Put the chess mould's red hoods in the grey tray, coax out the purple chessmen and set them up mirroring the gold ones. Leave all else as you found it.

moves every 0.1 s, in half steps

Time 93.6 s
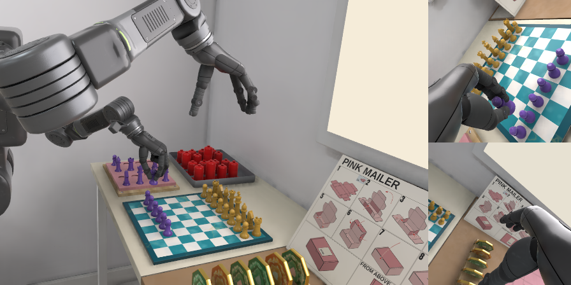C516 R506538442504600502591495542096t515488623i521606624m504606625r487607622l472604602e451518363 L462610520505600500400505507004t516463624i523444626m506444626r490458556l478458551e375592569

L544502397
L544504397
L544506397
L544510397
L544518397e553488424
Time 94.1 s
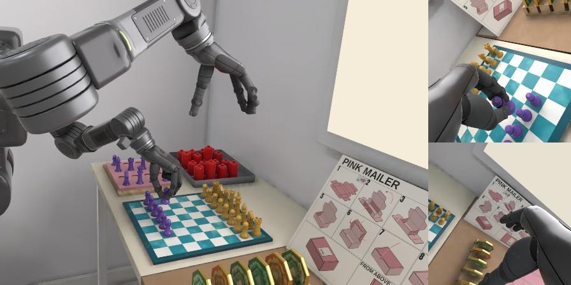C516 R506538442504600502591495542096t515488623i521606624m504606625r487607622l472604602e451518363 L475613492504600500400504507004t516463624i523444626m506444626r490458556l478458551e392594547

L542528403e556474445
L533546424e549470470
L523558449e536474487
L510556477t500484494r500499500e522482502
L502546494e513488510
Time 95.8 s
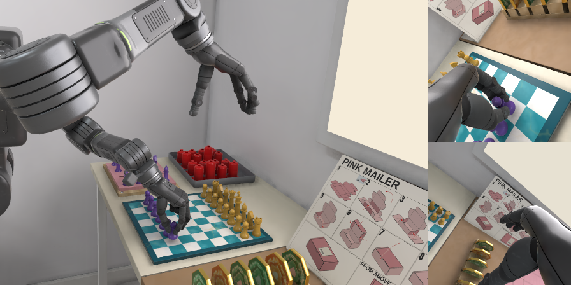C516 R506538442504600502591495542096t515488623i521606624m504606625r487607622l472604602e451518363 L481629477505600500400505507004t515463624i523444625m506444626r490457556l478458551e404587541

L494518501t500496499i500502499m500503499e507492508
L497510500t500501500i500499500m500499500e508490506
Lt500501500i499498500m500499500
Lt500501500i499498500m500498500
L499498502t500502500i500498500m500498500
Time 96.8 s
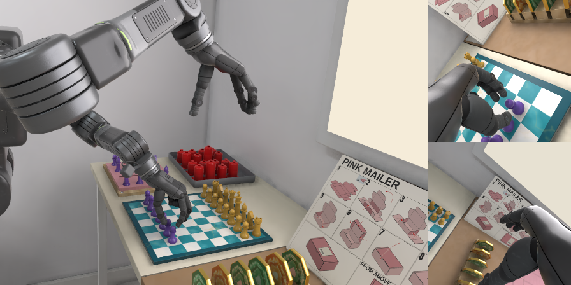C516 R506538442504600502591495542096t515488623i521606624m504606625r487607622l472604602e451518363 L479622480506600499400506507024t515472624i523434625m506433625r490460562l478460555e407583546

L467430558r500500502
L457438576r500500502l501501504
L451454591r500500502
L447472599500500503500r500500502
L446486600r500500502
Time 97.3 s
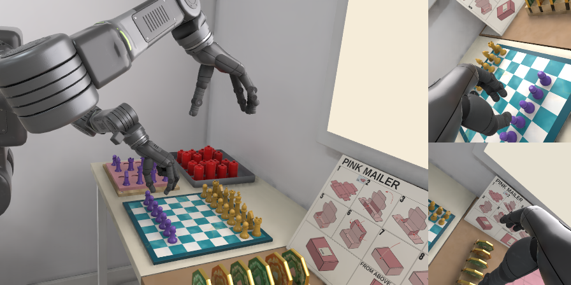C516 R505538442504600502591495542096t515488623i521606624m504606625r487607622l472604602e451518363 L468610501506600499400506507024t515473624i523434625m506433626r490460565l479461560e398580566

L446494600
L443500600
L443504600
L445506602
L445506602
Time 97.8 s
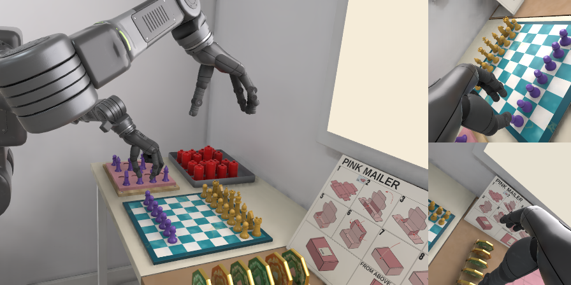C516 R505538442504600502591495542096t515488623i521606624m504606625r487607622l472604602e451518363 L453610527506600499400506507024t515473624i523434625m506433626r490460566l479461560e376576586

L445504602e402452565
L445504602e401442560
L445506602e400436551
L445506602
L445506602
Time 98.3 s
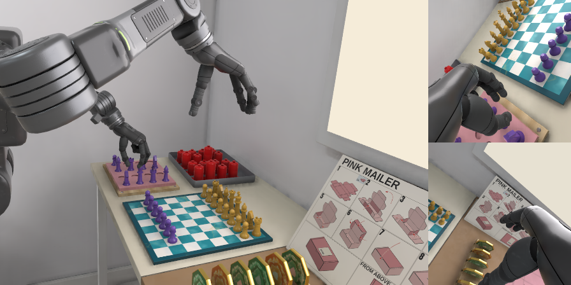C516 R505538442504600502591495542096t515488623i521606624m504606625r487607622l472604602e450518363 L439612554506600500400506507024t515473624i523434625m506433626r490460566l479461560e349561600

L446506600
L446506600
L446506600
L446506600
L447508599
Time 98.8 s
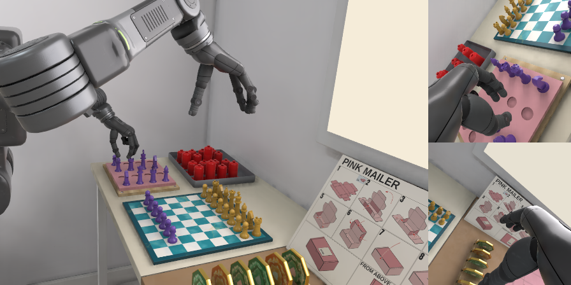C516 R505538442504600502591495542096t515488623i521606624m504606625r487607622l472604602e450518363 L424614580505600499400505507024t515473624i523434625m506433626r490460566l479461560e328542603

L447510599
L448514597
L453518588
L460520576
L470522558
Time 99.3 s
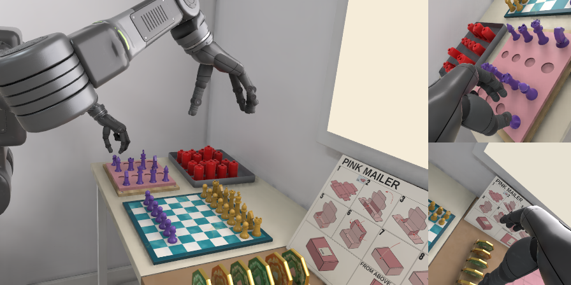C516 R505538442504600502591495542096t515488623i521606624m504606625r487607622l472604602e450518363 L412618603506600499400506507024t515473624i523434625m506433626r490460566l479461560e320531602

L481524536
L490516515
hold
hold
L500498500
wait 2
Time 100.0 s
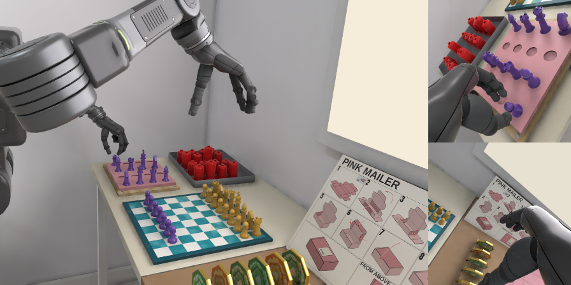C516 R505538442504600502591495542096t515488623i521606624m504606625r487607622l472604602e450518363 L410621606505600499400505507024t515473624i523434625m506433626r490460566l479461560e320531602

hold
hold
L502498497
L504500495
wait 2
L500498500
hold
L500512500
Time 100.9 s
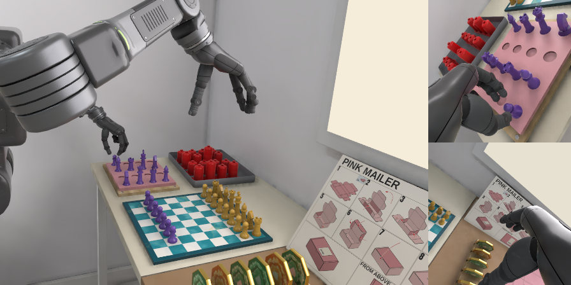C516 R505538442504600502591495542096t515488623i521606624m504606625r487607622l472604602e451518363 L410621606505600499400505507024t515473624i523434625m506433626r490460566l479461560e320531602

L500538500
L500548500t500495500i500505500m500506500
L500534500
L500516500t500495500i500505500m500506500
Lt500496500i500505500m500506500
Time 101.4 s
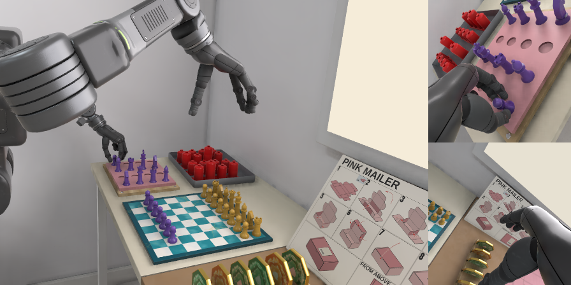C516 R505538442504600502591495542096t515488623i521606624m504606625r487607622l472604602e450518363 L410629606505600499400505507014t515468624i523439626m506439626r490460566l479461560e322536602

Lt500496500i500505500m500506500
Lt500496500i500506500m500506500
Lt500501500i500506500m500501499
L500496500t500498499i500502499m500502498
L500490500t501490497i499503498m500505497r500500499l500500499
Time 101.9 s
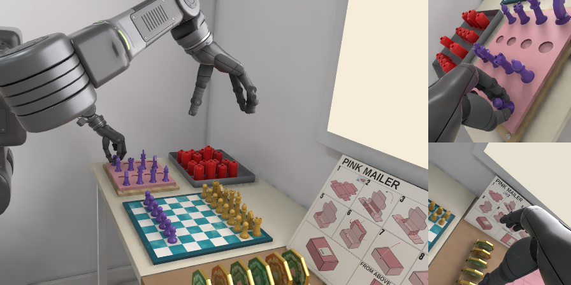C516 R505538442504600502591495542096t515488623i521606624m504606625r487607622l472604602e450518363 L410629606505600499400505507007t515466625i524444626m506443625r490460566l479461560e322536602

L500482500t501484495i499505497m500508497r500500497l501500497
L501468498i499506497
L502456494t501488496i499506498r500500497l501500497
L508444483r500500497l501500497
L518434468r500500497
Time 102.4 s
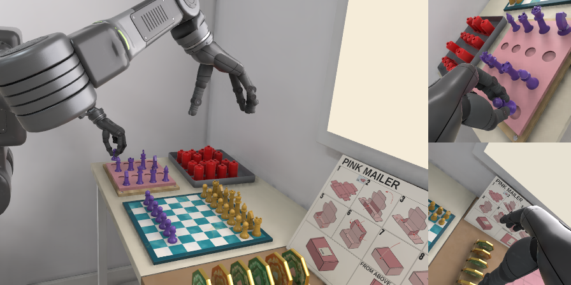C516 R505538442504600502591495542096t515488623i521606624m504606625r487607622l472604602e451518363 L411621605505600500400505507004t516463624i524445625m506444626r490460562l479461556e320531602

L531432445t501487496r500500497l500500498
L540440424
L549456409r500499497l500499498
L554470403t501486495i498507497m499508496
L557480400t501485494i498508497
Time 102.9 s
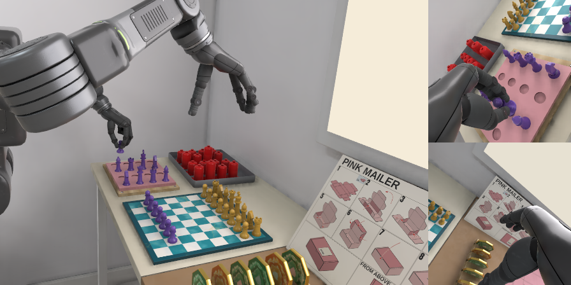C516 R505538442504600502591495542096t515488623i521606624m504606625r487607622l472604602e451518363 L421607585505600500400505507003t516463624i524445625m506444626r490460558l479460553e323534603

L555490398t501484494m500509496r500499499l500499499e565564508
L555496398t500487495i498507497m500507496
L557498397t500489496i498506498m500507497r499499499l500499499
L554500397r499499499l500499499
L555500398r500498499
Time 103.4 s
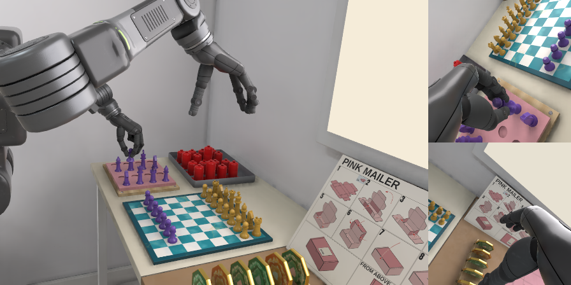C516 R505538442504600502591495542096t515488623i521606624m504606625r487607622l472604602e450518363 L436606558505600499400505507004t516463624i524444625m506445626r490459556l478459551e343554603

L557500397
L554500397e609566459
L553500399e610556452
L555500398e609550441
L555500398e605544433
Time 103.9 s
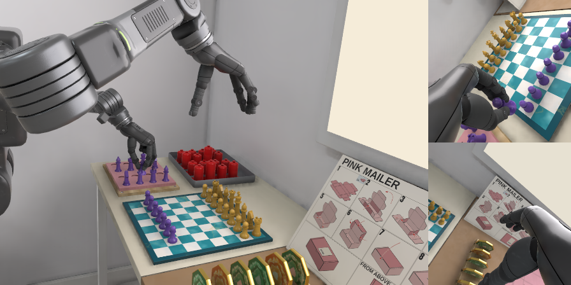C516 R505538442504600502591495542096t515488623i521606624m504606625r487607622l472604602e451518363 L451607531505600499400505507004t516463624i523444625m506445626r490457556l478458551e372571591

L553500399
L553500399t500487496
L551500400i499507497
L551500400t501486495m500508496
L551502400t501484494i498508497e574504413
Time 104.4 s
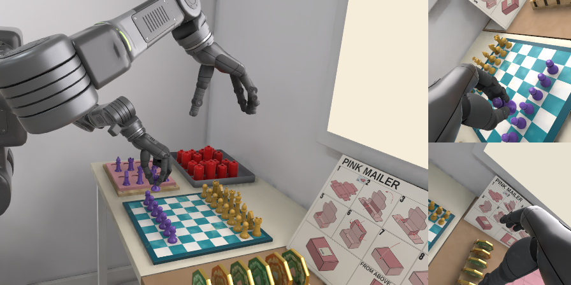C516 R506538442504600502591495542096t515488623i521606624m504606625r487607622l472604602e451518363 L466607504505600500400505507003t515463624i524445625m506445626r490457556l478458551e396579570

L553506401t501483493m499509495
L551514400
L550524402t501484494
L548536408e547488415
L541550420e546472432
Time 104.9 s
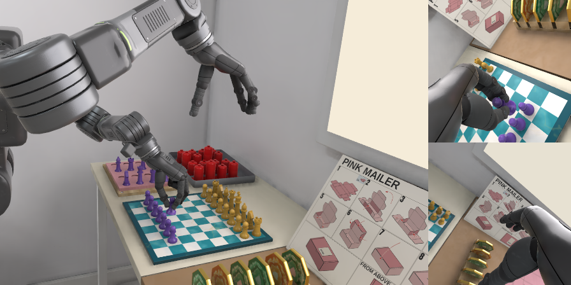C516 R506538442504600502591495542096t515488623i521606624m504606625r487607622l472604602e451518363 L481613478504600500400504507003t516463624i523444625m505445625r490457556l478458551e411578546

L532562441e534474448
L520564465e514492460
L510556485
L501538496
hold
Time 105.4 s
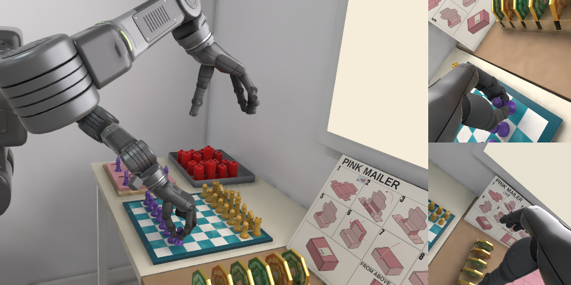C516 R506538442504600502591495542096t515488623i521606624m504606625r487607622l472604602e451518363 L486627468505600500400505507003t516463624i523444625m505445625r490457556l478458551e415576537

hold
hold
hold
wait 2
L495498503
hold
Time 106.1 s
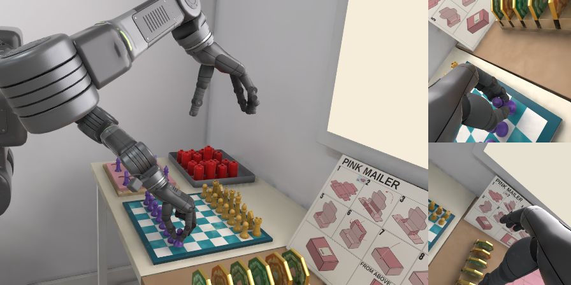C516 R506538442504600502591495542096t515488623i521606624m504606625r487607622l472604602e451518363 L486628468505600499400505507003t516463624i523444625m505445625r490457556l478458551e414576537

hold
hold
L496508502t500484494i498509496m500508496
L496518502t500488496i499507497m500506497
L496518502t500496499i500502499m500502499
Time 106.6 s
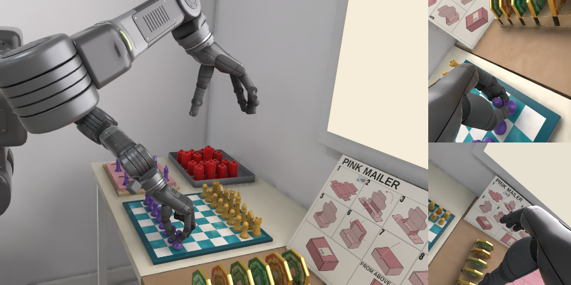C516 R506538442504600502591495542096t515488623i521606624m504606625r487607622l472604602e451518363 L485630469505600500400505507003t515463624i524444625m505445625r490457556l478458551e414577537

L497510500t500501500i500499500m500499500
Lt500501500i499498500
Lt500502500i499498500m500498500
Lt500502500i500498500m500497500
L499496502t500506500i500494500m500492500r500501501l500501501
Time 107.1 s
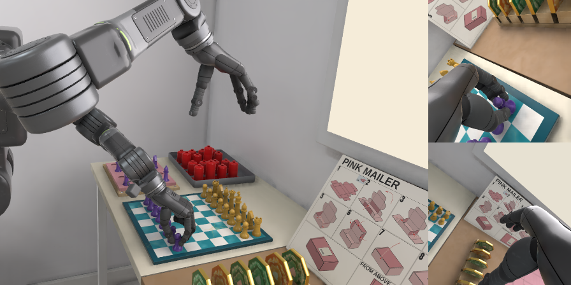C516 R506538442504600502591495542096t515488623i521606624m504606625r487607622l472604602e451518363 L485631469505600500400505507008t516466624i523441625m505443625r490457556l478458551e413578537

L498480503t500508500i500491500m500489500r500501502
L497458508t500505500i500493500m501493500r500502506l501502505
L495438522i500497500r500501504e516470531
L492428539t500501500l500501503e524450553
L486430566r500502503l500500502e512454571
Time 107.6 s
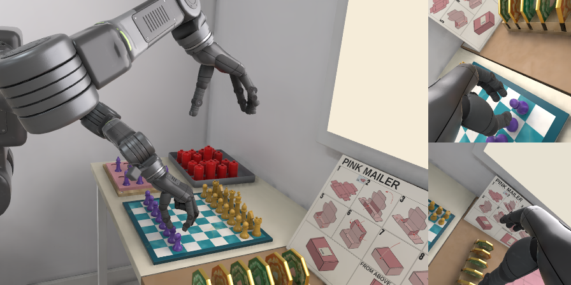C516 R506538442504600502591495542096t515488623i521606624m504606625r487607622l472604602e451518363 L485620473506600500400506507024t516472624i524433625m506433625r490459561l479461556e416572544

L481444585r500502503e492468583
L480460599r500501503l500500502
L479474606l500500502
L478486608r500499501
L478492608r500499501l501500502
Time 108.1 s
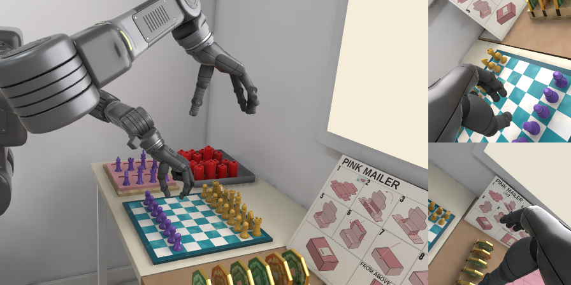C516 R506538442504600502591495542096t515488623i521606624m504606625r487607622l472604602e451518363 L480611498506600499400506507024t515473624i524433625m506433625r491461565l478461558e408567567

L478498608
L477502607
L478504608
L478504608
L478502608
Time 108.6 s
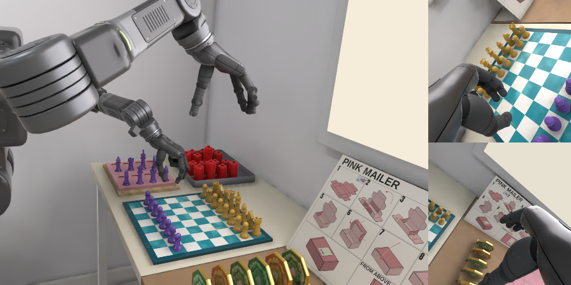C516 R506538442504600502591495542096t515488623i521606624m504606625r487607622l472604602e451518363 L474612526505600499400505507024t515473624i524433625m506433625r491460566l479461560e392564586

L478502608r500500501
L479504606
L478504608
L477506609e442466538
L478508608
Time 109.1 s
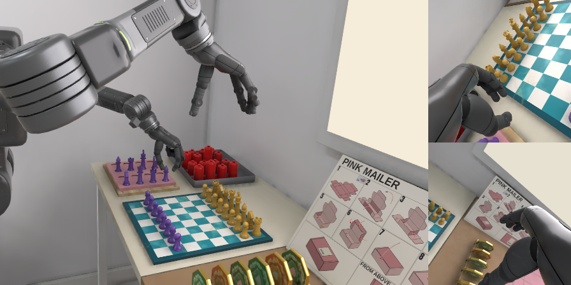C516 R506538442504600502591495542096t515488623i521606624m504606625r487607622l472604602e450518363 L468613555505600499400505507024t515473624i524433625m506433625r491460566l479461560e374557598

L480508599
L482510583
L486512566
L489514545
L494508523
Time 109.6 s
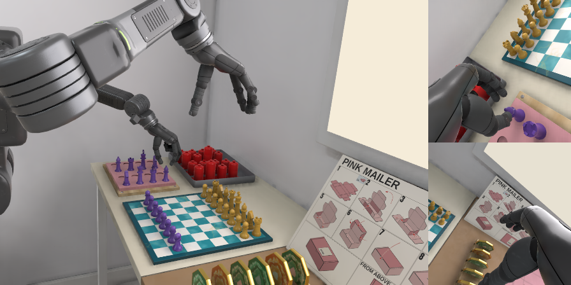C516 R505538442504600502591495542096t515488623i521606624m504606625r487607622l472604602e450518363 L465616575505600499400505507024t515473624i524433625m506433625r491460566l479461560e365553602

hold
hold
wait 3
L498500499
hold
hold
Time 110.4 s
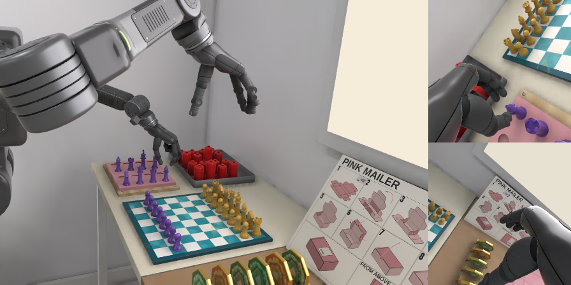C516 R506538442504600502591495542096t515488623i521606624m504606625r487607622l472604602e450518363 L464617575505600499400505507024t515473624i524433625m506433625r491460566l479461560e365553602

hold
L498518499
L497534498t500498500i500502500m500502500
L497534498t500496500i500504500m500504500
L500520500i500504500m500504500
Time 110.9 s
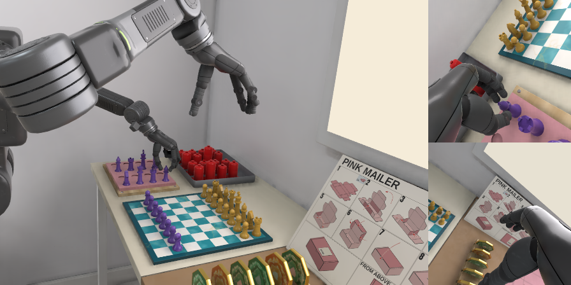C516 R506538442504600502591495542096t515488623i521606624m504606625r487607622l472604602e450518363 L464623575505600499400505507019t516470624i524436625m506436625r491460566l479461560e365555601

L500510500t499497500i500504500m500504500
Lt499497500i500504500m500504500
Lt500497500i500504500m500504500
Lt500497500i500504500m500504500
Lt500501500i500505500m500504500
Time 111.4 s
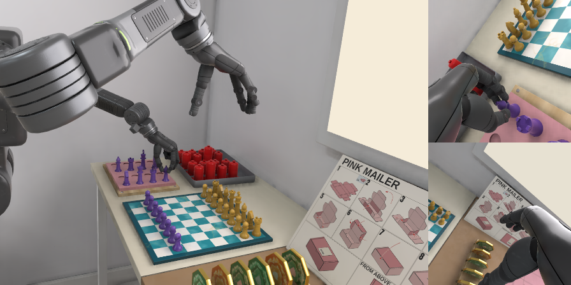C516 R505538442504600502591495542096t515488623i521606624m504606625r487607622l472604602e450518363 L464624575505600499400505507010t515467624i524442625m506441625r491460566l479461560e366556601

Li500505500m500499500
L497496500i500505500m500499500
L497492500
L497484500t501494499i499503499m500504499r499500499l500500499
L497478498t501487497i499504498m499508498r500500497l500500497
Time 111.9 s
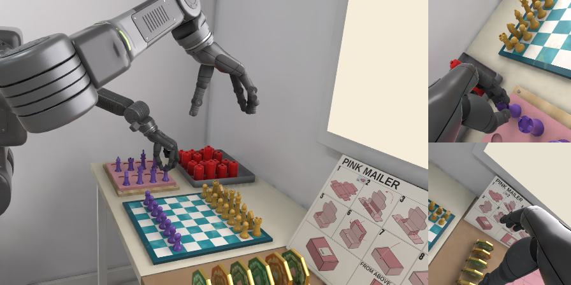C516 R506538442504600502591495542096t515488623i521606624m504606625r487607622l472604602e450518363 L464622575505600499400505507007t515467624i523448625m506442626r490460566l479461559e365556601

L495476483500502500500t501491498m500506498r500500497
L495476465500504500500t500491497m500507496r500500497l501500497
L490474441500508500500t500490497i499503499m500508496r500500497
L487474423502510501500m499509496r500500497l501500498e514498498
L484474405500510500500t500489497i499504499m499510496r500500497l500500498e519502495
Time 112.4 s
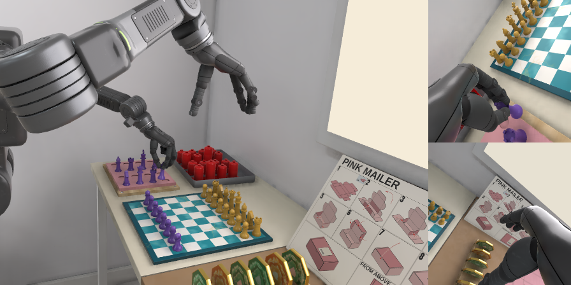C516 R505538442504600502591495542096t515488623i521606624m504606625r487607622l472604602e451518363 L462615561505600500401505513004t515465624i523448625m506442626r491460561l479461555e366555601

L483476397500512500500t501488496i499505498m499511495r500500497l500500498
L481478395500512500500t501486495i499506497l500500498
L482480394500512500500t501485494m499512494r500499498l500499498
L482482394499512502500t501484495m500513494
L482488391499514502500r499499499l500499499
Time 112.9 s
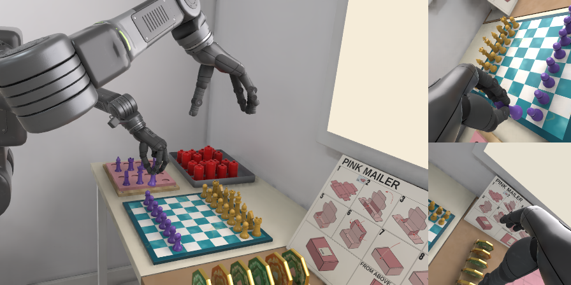C516 R505538442504600502591495542096t515488623i521606624m504606625r487607622l472604602e451518363 L458610533505600499403505524003t516464624i524450624m507441626r491459558l479460552e375559597

L481498393500514500500r499499499l500499499
L483510397500512500500m498514493e550532460
L484528414500510500500e540534460
L488544434500508500500i498504499r500499499l500499499e524536463
L490548461
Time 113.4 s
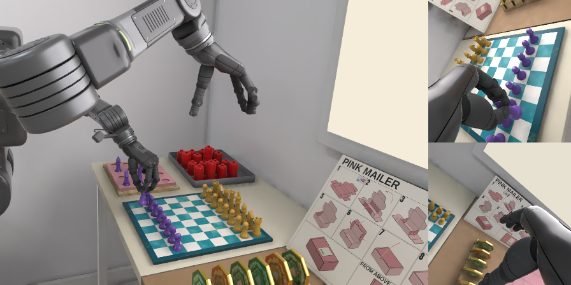C516 R506538442504600502591495542096t515488623i521606624m504606625r487607622l472604602e451518363 L455617510504600499406505533002t516463624i523451624m505441626r490458556l478458551e386568587

L495542483
L497524498
L497508500t500485494m500515492r500499500
hold
hold
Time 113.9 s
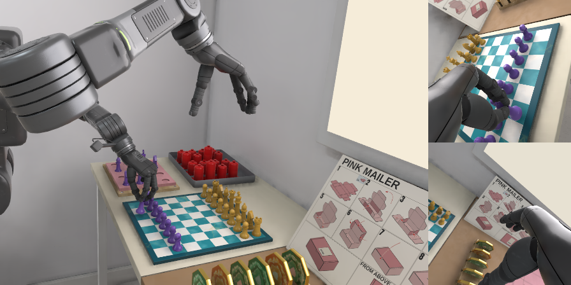C516 R505538442504600502591495542096t515488623i521606624m504606625r487607622l472604602e451518363 L455622509505600499406505533002t515463624i523451624m506442626r490457556l478458551e386572584

hold
hold
Lt500485494i500502499m499514492
L499498504
hold
hold
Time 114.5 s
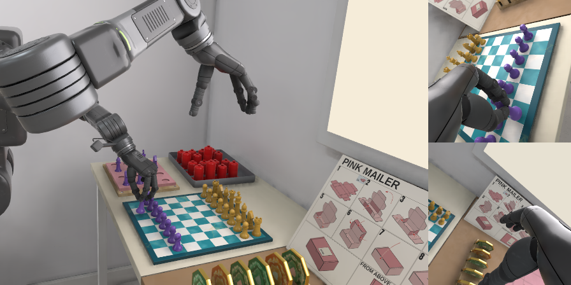C516 R506538442504600502591495542096t515488623i521606624m504606625r487607622l472604602e451518363 L455622509505600499406505533002t515463623i523451624m506442626r490457556l478458551e385572584

Lt499485495i499501500m499515492
hold
L498502499498500496500
L500512497496500489500
L500518497494500488500t500492498i500501500m499507497
